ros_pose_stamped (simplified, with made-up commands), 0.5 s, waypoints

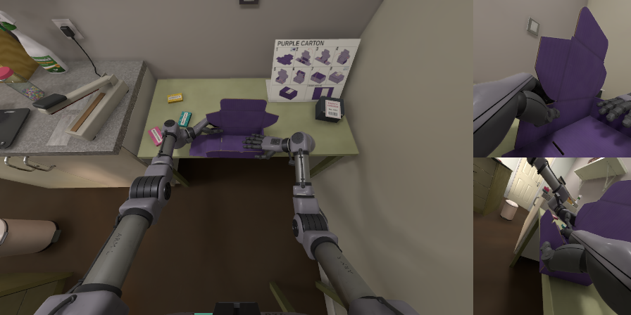R 564 -122 789, 4 31 -95, 30 90 31, 61, tips 50 73 98, 30 143 97, 5 153 102, -20 145 98, -45 125 81. L 677 77 838, -1 -87 -50, -86 26 -43, 0, tips 18 -43 124, 21 -58 125, 5 -50 124, -11 -46 119, -29 -52 109. Base. Head 0 66. Camera 221 0 1512, 41 0 -91, 0 -100 0
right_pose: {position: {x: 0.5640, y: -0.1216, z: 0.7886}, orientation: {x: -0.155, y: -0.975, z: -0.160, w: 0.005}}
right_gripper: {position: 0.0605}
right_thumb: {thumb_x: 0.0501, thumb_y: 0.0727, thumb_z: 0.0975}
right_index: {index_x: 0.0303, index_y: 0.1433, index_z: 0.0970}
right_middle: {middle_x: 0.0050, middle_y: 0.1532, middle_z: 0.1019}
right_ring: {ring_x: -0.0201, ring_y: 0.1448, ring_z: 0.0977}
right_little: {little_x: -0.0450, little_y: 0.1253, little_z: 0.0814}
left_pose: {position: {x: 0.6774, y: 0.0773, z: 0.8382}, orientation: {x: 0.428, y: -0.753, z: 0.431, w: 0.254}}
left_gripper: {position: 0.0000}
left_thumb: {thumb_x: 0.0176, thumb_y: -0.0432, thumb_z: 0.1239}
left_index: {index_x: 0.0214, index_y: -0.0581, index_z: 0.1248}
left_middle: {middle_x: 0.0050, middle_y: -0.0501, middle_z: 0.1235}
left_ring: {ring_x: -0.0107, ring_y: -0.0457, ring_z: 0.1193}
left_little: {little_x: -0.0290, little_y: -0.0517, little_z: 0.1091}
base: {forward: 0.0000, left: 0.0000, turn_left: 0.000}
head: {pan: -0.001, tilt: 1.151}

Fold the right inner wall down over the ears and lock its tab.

right_pose: {position: {x: 0.5586, y: -0.1227, z: 0.7875}, orientation: {x: -0.171, y: -0.972, z: -0.154, w: 0.034}}
right_gripper: {position: 0.0458}
right_thumb: {thumb_x: 0.0445, thumb_y: 0.0770, thumb_z: 0.0949}
right_index: {index_x: 0.0305, index_y: 0.1433, index_z: 0.0971}
right_middle: {middle_x: 0.0050, middle_y: 0.1531, middle_z: 0.1023}
right_ring: {ring_x: -0.0197, ring_y: 0.1451, ring_z: 0.0975}
right_little: {little_x: -0.0436, little_y: 0.1214, little_z: 0.0869}
left_pose: {position: {x: 0.6744, y: 0.0772, z: 0.8375}, orientation: {x: 0.425, y: -0.754, z: 0.430, w: 0.254}}
left_thumb: {thumb_x: 0.0197, thumb_y: -0.0774, thumb_z: 0.1047}
left_index: {index_x: 0.0194, index_y: -0.0344, index_z: 0.1131}
left_middle: {middle_x: 0.0050, middle_y: -0.0415, middle_z: 0.1187}
left_ring: {ring_x: -0.0108, ring_y: -0.0456, ring_z: 0.1193}
left_little: {little_x: -0.0289, little_y: -0.0517, little_z: 0.1091}
